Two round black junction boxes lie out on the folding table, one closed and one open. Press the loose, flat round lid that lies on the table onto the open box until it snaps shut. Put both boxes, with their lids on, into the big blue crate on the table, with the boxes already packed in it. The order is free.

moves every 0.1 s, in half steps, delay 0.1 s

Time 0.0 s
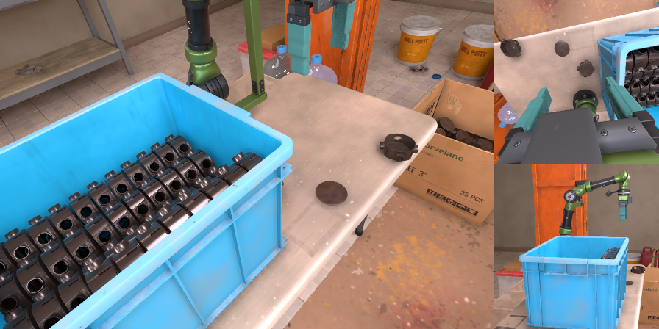C544 R527551364500600500429500430094e475518416

hold
R504516502
R510540506
R516564510
R520580514
R524590514
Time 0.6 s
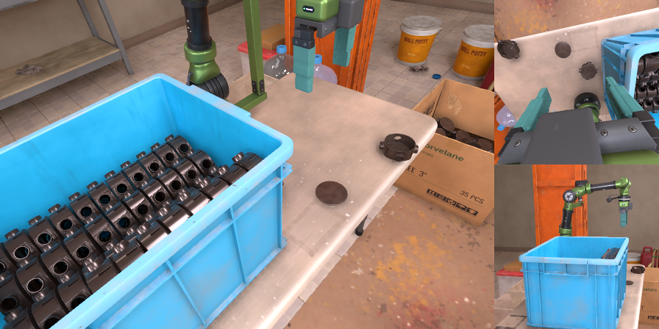C544 R529559365500600500429500430094e474518418

R524592514
R524594516
R524594516
R522592514
R522590514
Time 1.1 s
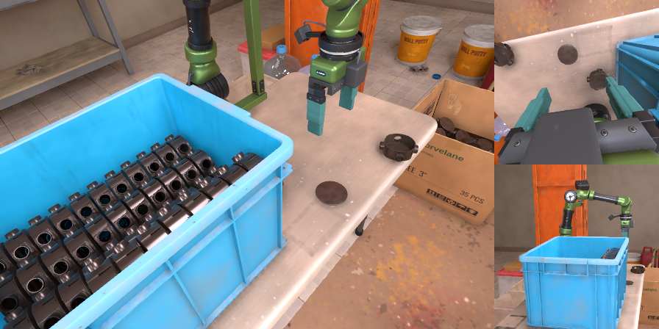C544 R536588369500600500429500430094e475518417

R522592514
R520594512
R516594510
R512594508
R510594504
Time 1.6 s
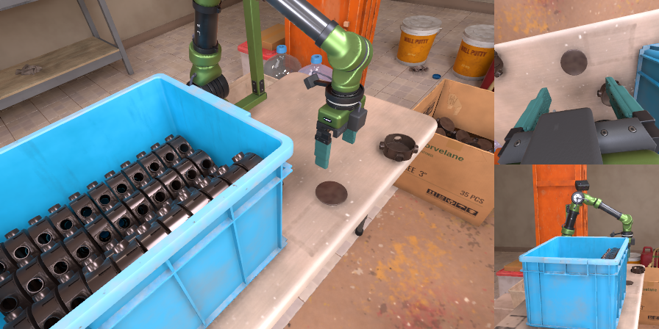C544 R541614373500600500429500430094e483520412

R506592502
R502578502
R500558502
R500534500
hold
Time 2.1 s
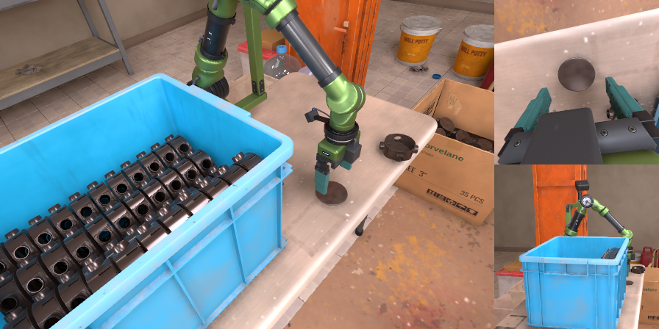C544 R542635374500600500429500430094e493525404

hold
hold
R500500500
R500504500
R500518500
R500532500
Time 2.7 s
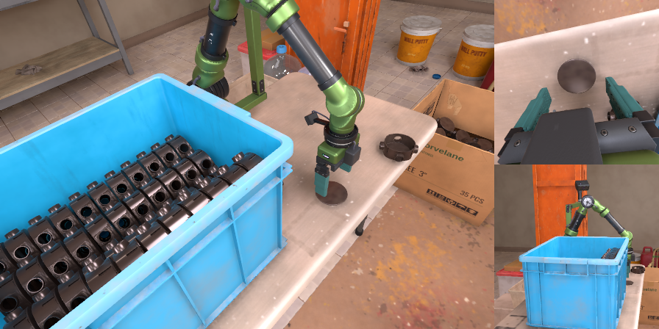C544 R542636373500600500429500430094e494525403

R500538500
R500536500
R498534500
R498530500500500500460
R500518500500500500460
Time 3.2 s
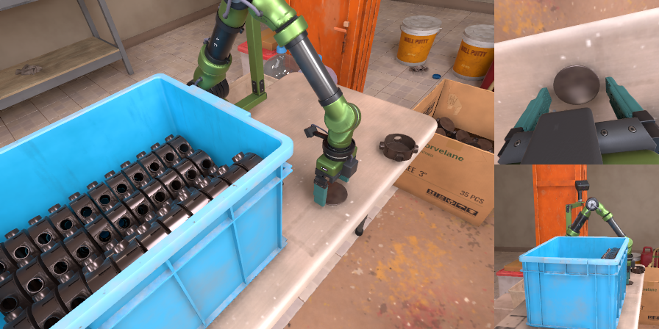C544 R542646373500600500429500430094e499529399

R500506500500500500460
hold
R500500500500500500460
R500500500500500500490
R500500500500500500490
R500500500500500500490
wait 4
R500472500
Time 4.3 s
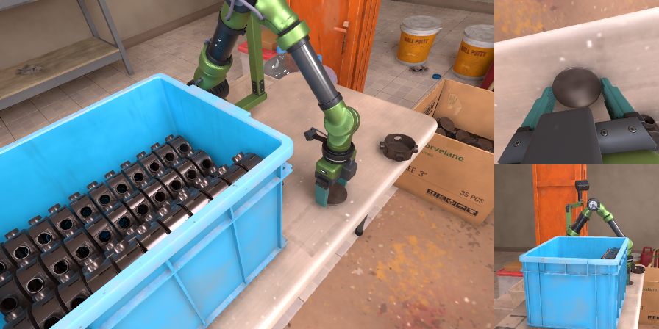C544 R542648373500600500429500430079e500530398

R502442502
R510422506500502500500
R524416514500504500500
R548436530500506500500
R570464547500510500500
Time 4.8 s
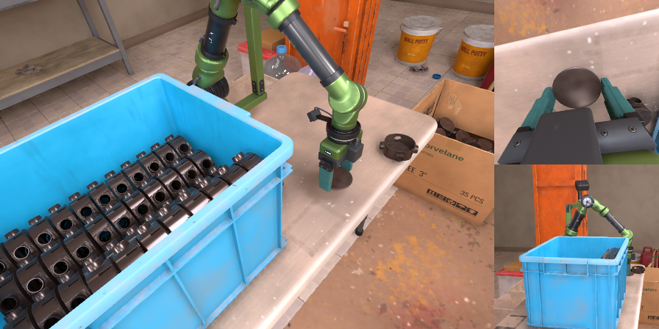C544 R545632375500600500428500431079e493524405

R582486555500514500500
R586498555500514500500
R588502555500512500500
R587504557500512500500
R585504557500514498500
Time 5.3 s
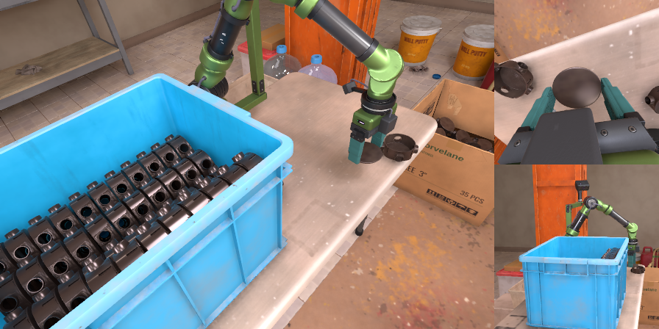C544 R564627388500600500421499439079e504528408

R586502555500514498500
R584502553500512498500
R580502551502512498500
R564502541500510498500
R544502530500506500500
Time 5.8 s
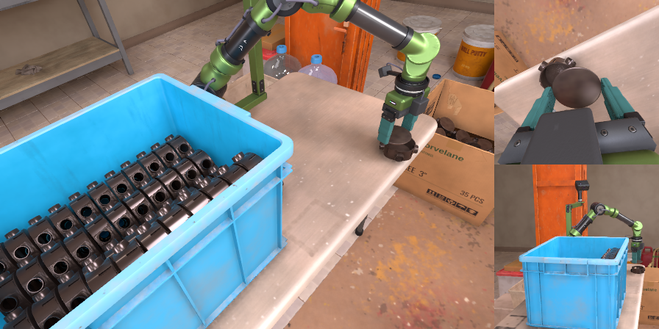C544 R590628404500600500413500450079e519539413

R524500516
R508500504
R500500500500500498500
hold
hold
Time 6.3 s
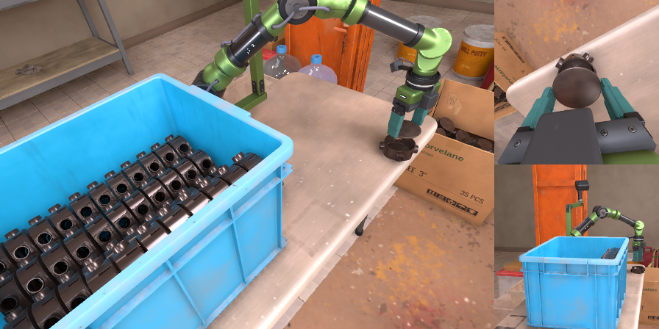C544 R596628409500600500412500453079e523543415

R500520498
R500540498
R500544498
R500538500
R500526500
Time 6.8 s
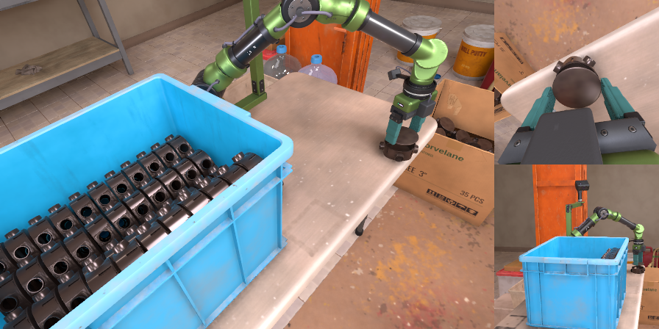C544 R596635408500600500412500453079e525545414

R500516500
R500508500
R500502500
hold
hold
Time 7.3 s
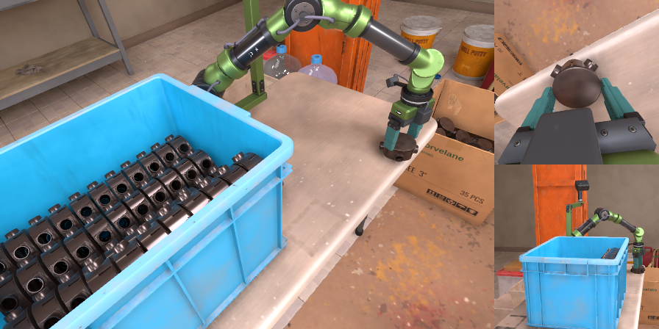C544 R596639408500600500412500453079e526547414

hold
R500500500500500500515
hold
hold
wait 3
R500492500500500500476
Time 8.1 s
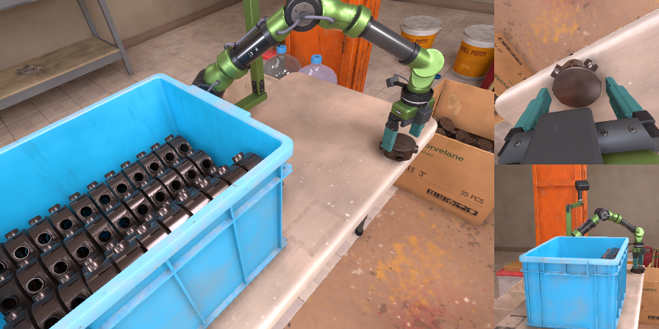C544 R596639408500600500412500453094e526547414

R500488500500500500460
R502490500500500500460
R502498500500500500462
R500500500
hold
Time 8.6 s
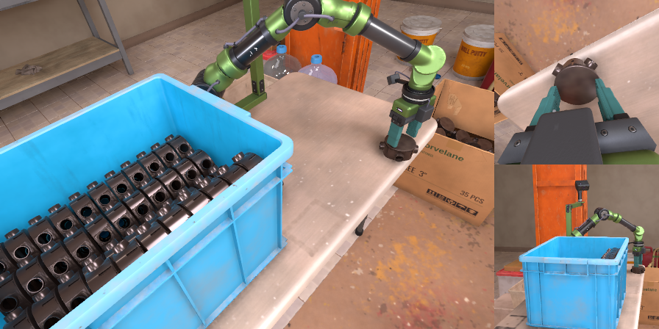C544 R596637408500600500412500453054e526546414

hold
R500502500
R500504500
R500508500
R500510502
R500508502
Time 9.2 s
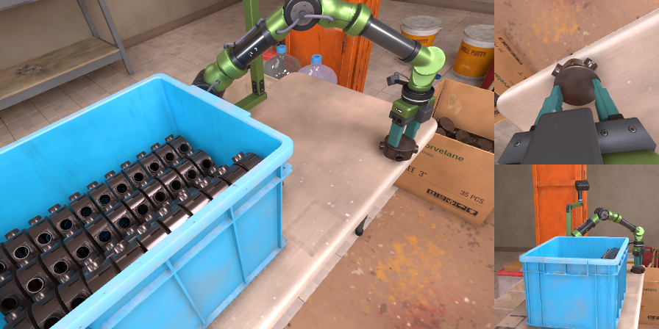C544 R596638408500600500412500453052e526546414

R498508502
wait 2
R500508502
R502508500
R504506500
hold
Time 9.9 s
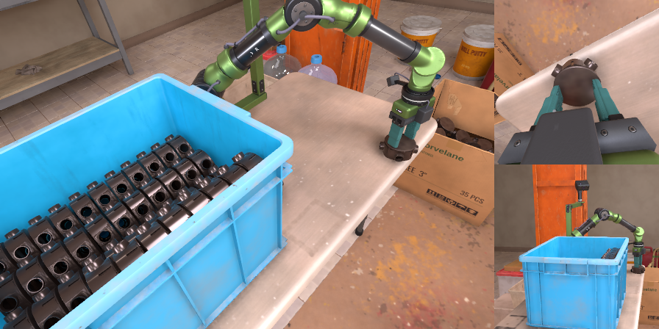C544 R596638408500600500412499453053e527547415

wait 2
R500508498
R500516498
R500524498
R498530500
R498530500
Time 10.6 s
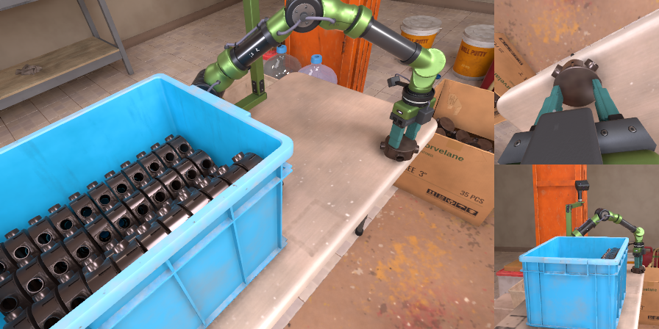C544 R596639408500600500412500453052e527547414

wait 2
R498512500
R498498500500500500533
R498494500
R498492500500500500540
R500496500500500500535
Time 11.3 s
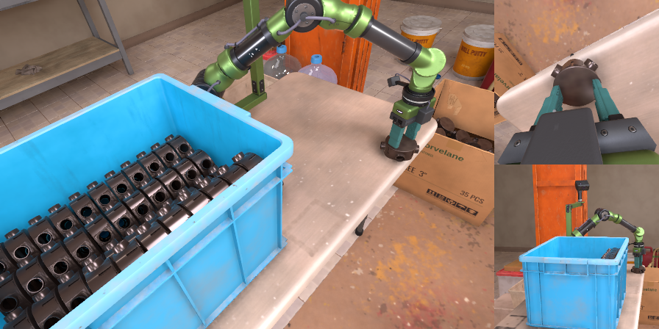C544 R596639408500600500412500453059e527547414

hold
hold
R500502500
R500514500
R500528500
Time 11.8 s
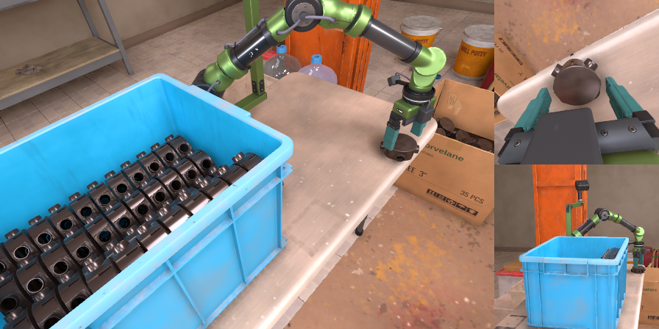C544 R596638408500600500412500453094e527547414

R498532500
R498528500500502500460
R500516500500502500460
R500506500500500500460
hold
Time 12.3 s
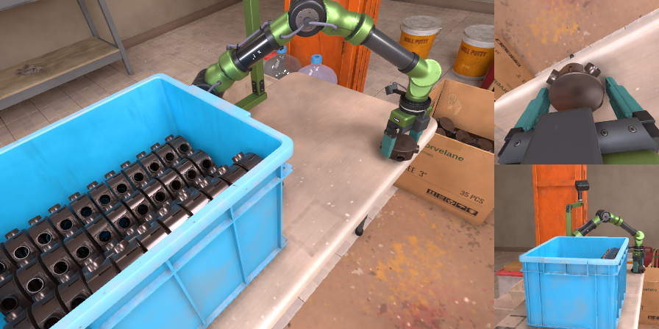C544 R596645408500600500411500454094e529550414

R500500500
R500500500500500500460
R500500500500500500490
R500500500500500500490
R500500500500500500490
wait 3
R500472500
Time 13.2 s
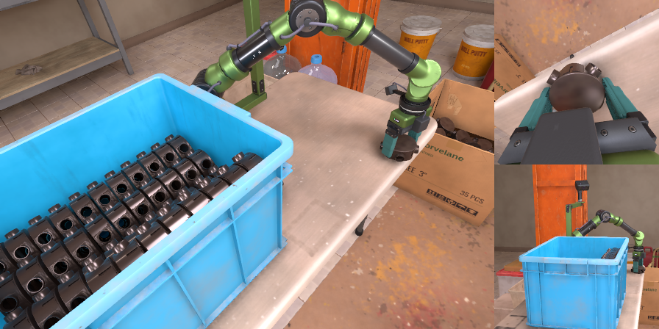C544 R596645408500600500411500453084e529550414

R500440500
R494416496
R482406492
R462408484
R444418476
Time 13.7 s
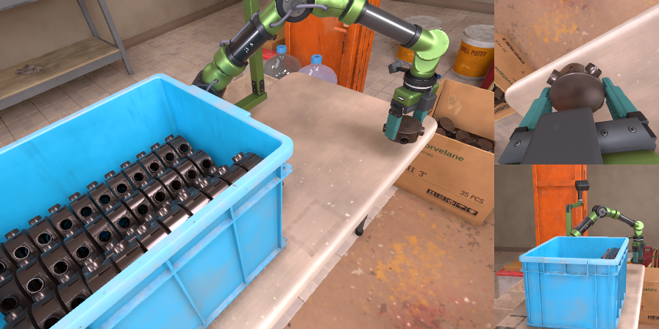C544 R593626407500600500412500453084e522542415

R432428469
R426436467
R422438465
R422438465
R422438465
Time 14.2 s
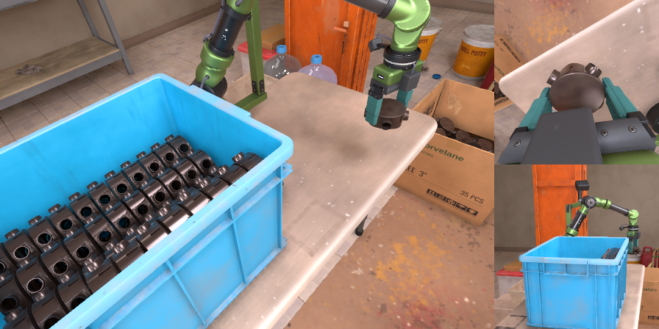C544 R576608399501600500412501453084e503527415

R420440465
R420440465
R422438465
R422438465
R422438465
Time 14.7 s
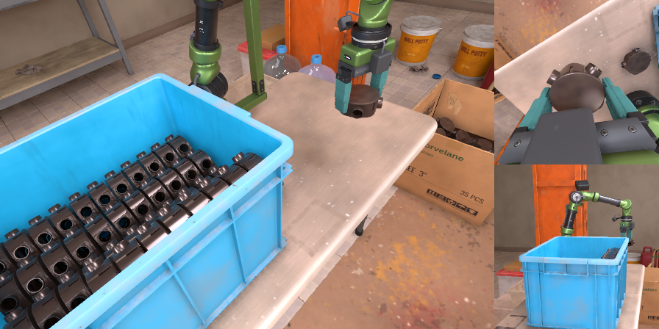C544 R552589389501600500411501453084e483519418

R422438463
R422438463
R422438465
R422438465
R420442463
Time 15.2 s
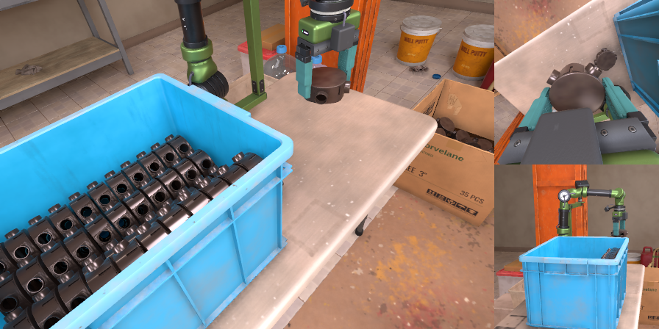C544 R531572379501600500411500453084e468517424

R418446461
R414454459
R410464459
R408478457
R406488457
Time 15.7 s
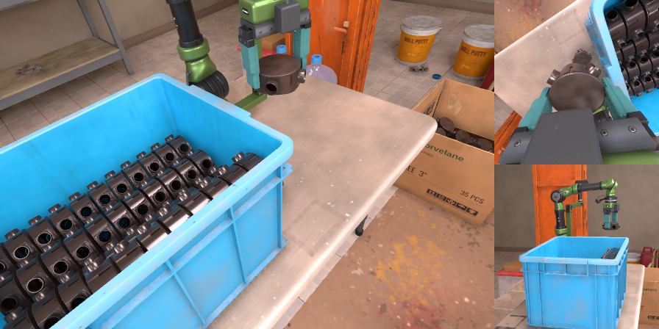C544 R510560370501600500412500453084e460517428

R404496457
R404500457
R404502457
R404502455
R404502455
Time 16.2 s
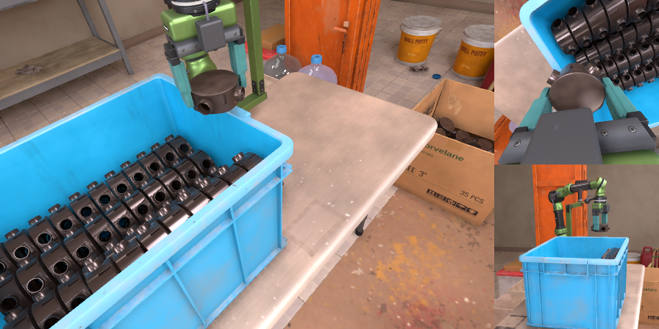C544 R481559357500600500412500453084e458517430

R404502457
R406502457
R406506455
R408512451
R412518447
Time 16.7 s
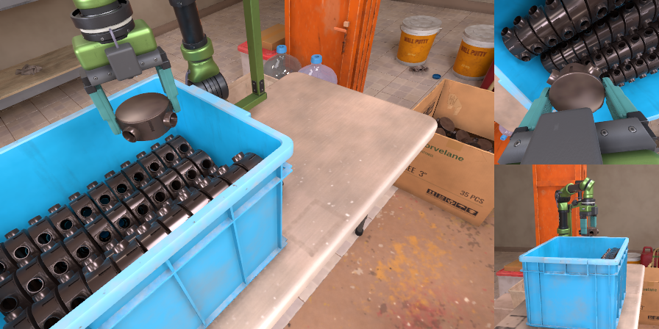C544 R454560344500600500411501454084e463517421

R419528443
R427534443
R444530454
R462524466
R484514480
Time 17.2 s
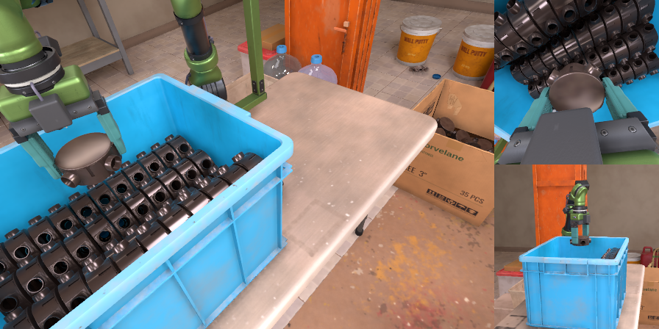C544 R436567331500600501411500454084e470521400

hold
R500500498
R500500500
R498504498
R492520490
R482542482
